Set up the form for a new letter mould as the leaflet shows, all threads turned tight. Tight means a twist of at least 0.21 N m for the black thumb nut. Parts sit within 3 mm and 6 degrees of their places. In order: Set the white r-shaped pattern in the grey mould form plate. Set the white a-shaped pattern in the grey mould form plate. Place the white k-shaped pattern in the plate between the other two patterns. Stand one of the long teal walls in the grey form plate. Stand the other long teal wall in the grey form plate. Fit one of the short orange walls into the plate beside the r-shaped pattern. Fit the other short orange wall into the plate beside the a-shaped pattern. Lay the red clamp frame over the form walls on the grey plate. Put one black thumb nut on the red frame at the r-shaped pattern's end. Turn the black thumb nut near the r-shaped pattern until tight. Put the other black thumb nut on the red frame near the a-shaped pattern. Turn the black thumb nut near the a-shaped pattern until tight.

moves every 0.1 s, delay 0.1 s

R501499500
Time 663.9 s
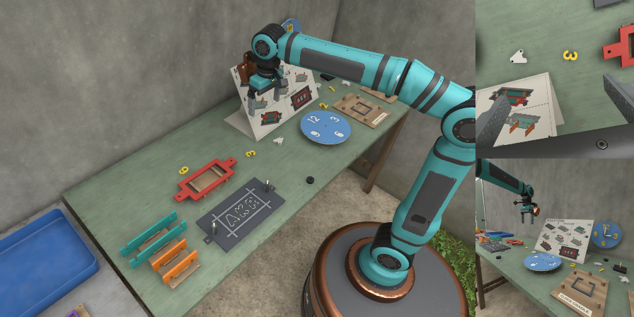C546 R524672476500600500427500432110

R504497505500501500500
R510494514500503501500
R520492527501505502500
R531492540503508504496
R539496549506510507500
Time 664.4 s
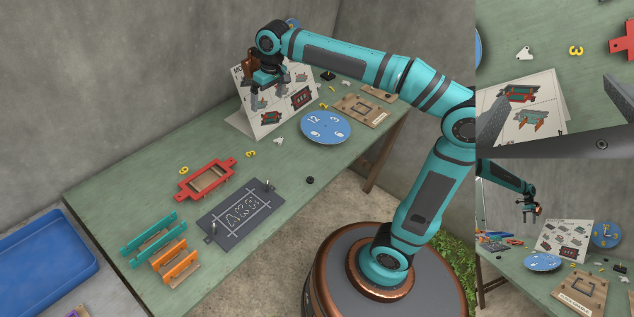C546 R529671484498600501424499435110

R544500554509512510487
R546504554512513512500
R546507554514513513474
R547510553515514513500
R547513554515514513487
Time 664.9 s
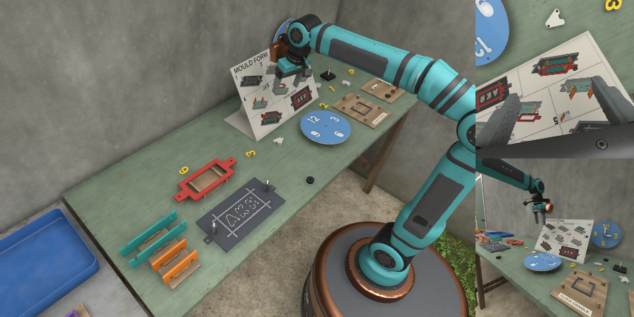C546 R548673507483597518414494450084

R547514553513514511500
R547516553510514507487
R548518552507515504500
R548520552504515502492
R547522551501516501500
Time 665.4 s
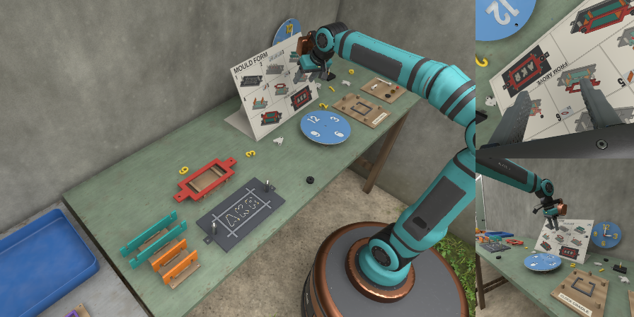C546 R567680530478591534406489468050

R546523551500515501497
R545524551497515499500
R544526551493515497500
R542527550488515495500
R539530549484514495500
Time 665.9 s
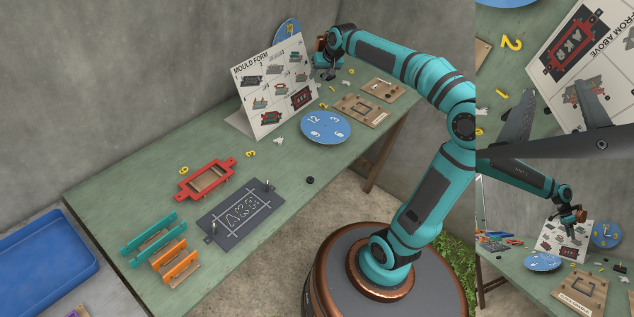C546 R586691552487594532401489491047

R535531549482514495500
R532532550481513495500
R525533552482513495500
R518534554485512495500
R507533550489511496500
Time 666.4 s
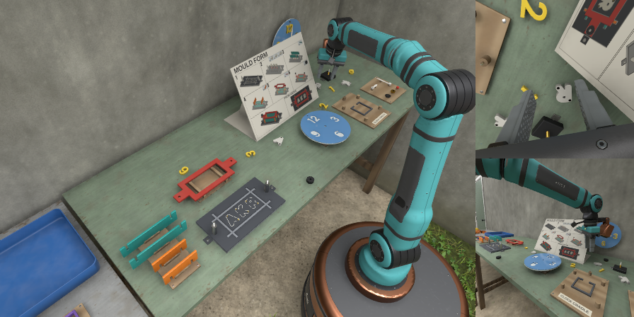C546 R598704572496600509401495510047

R498528543493509498500
R492520531496507499500
R491512520
R494506511500502500500
R497502504
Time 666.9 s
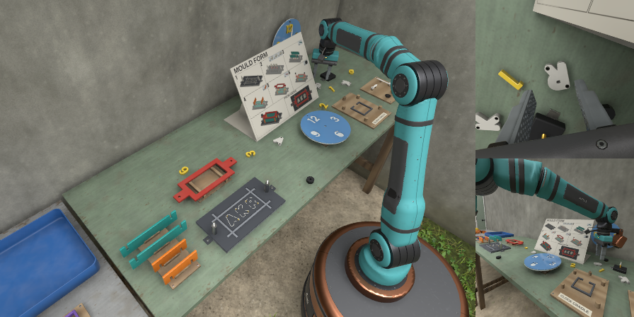C546 R598714588500600500402500522047

R499500501500501500500
hold
hold
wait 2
R500498498
R500497497
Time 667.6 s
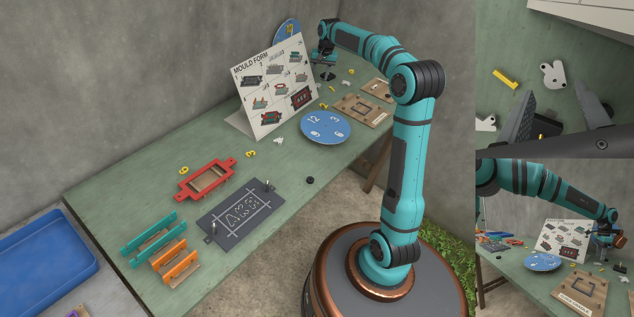C546 R597715589500600499403500523047

R500496497
hold
hold
hold
R500504499
R499511499
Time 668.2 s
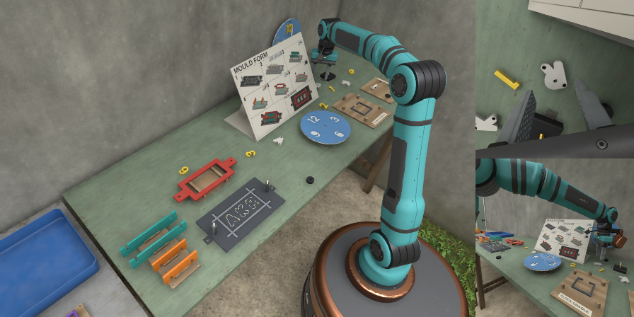C546 R597714588500600500403500523047

R499519499501499500500
R499522499
R500521498
R500517499
R500512499
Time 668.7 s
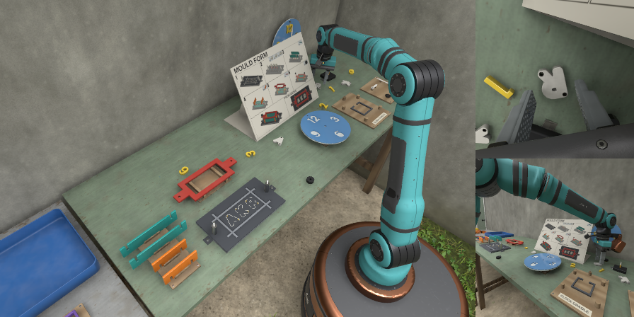C546 R597722588500600500402500522047

R500507499
hold
hold
R500499499
R500499499500500500473
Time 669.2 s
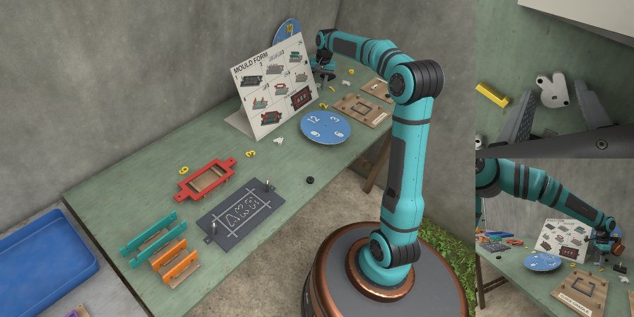C546 R597726588500600500402500522047

hold
hold
hold
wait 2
R502491495
R504483491500499500500
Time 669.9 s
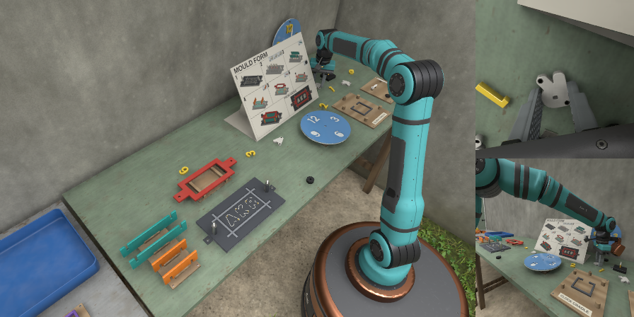C546 R597726588500600500402500522029

R507473483501497500500
R508467474502496500500
R506461463503494501500
R502457454505493501500
R496456447507492502500
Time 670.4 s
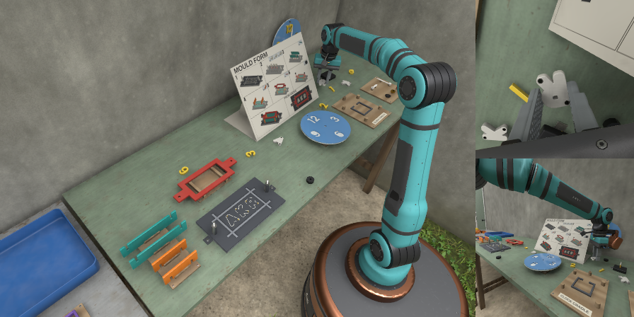C546 R599712577499600503401498516029

R491459444509492502500
R486463442510492503500
R481467442511492503500
R477470441512491504500
R474473441513491504500
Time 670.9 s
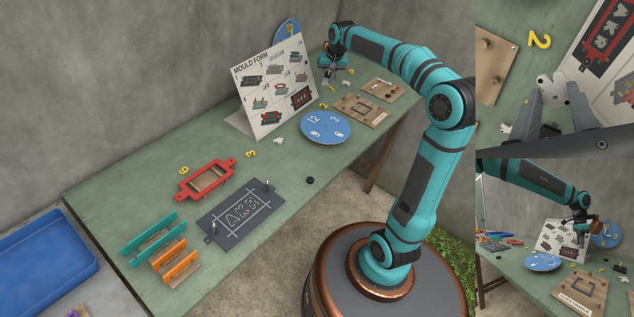C546 R594698555495598516400494504029

R471475441512490505500
R469478441511490505500
R467480440510490506500
R466483439508490506500
R465485439505490505500
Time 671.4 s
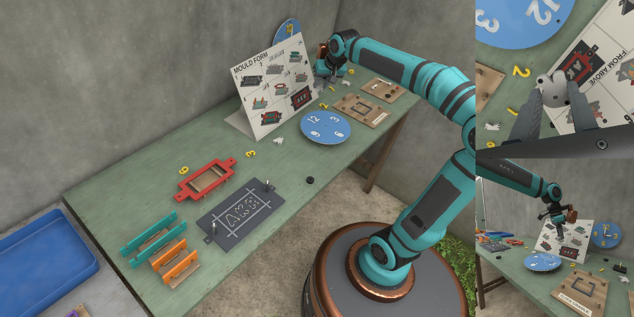C546 R581688530485594532401488488029

R464487439503490504500
R463490439500490502500
R463492438499489502500
R463494438498489502500
R462495438497489502500
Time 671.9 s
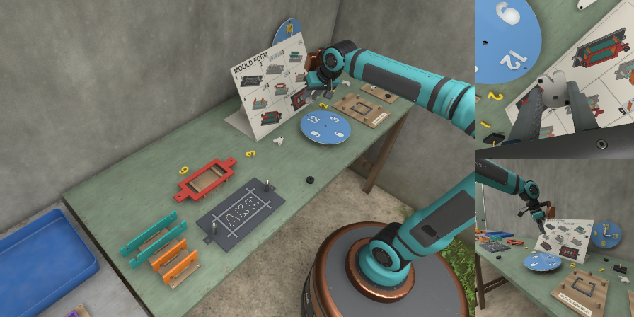C546 R566684504476592532405485473029

R462497438497489501500
R461500438496489501500
R461502438495489499500
R461504438493489497500
R462507439492489494500
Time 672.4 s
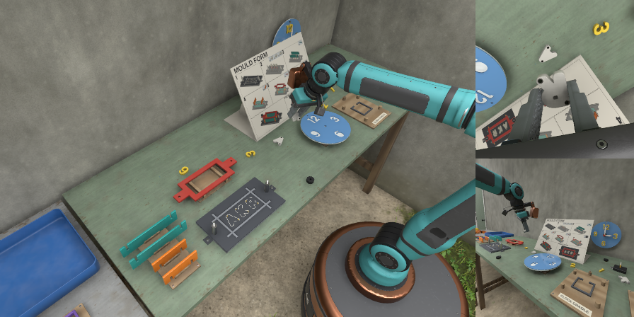C546 R548684475471593523411483458029

R463510439491490493500
R463513439491490491500
R464515439491490490500
R465519440492490488500
R466522441493491488500
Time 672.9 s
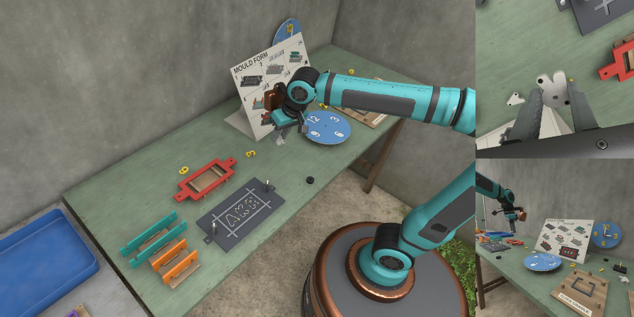C546 R532690449482598508416489446029

R467526443494491489500
R468530444495491490500
R470535447496492491500
R473540450497492492500
R478543457498493494500
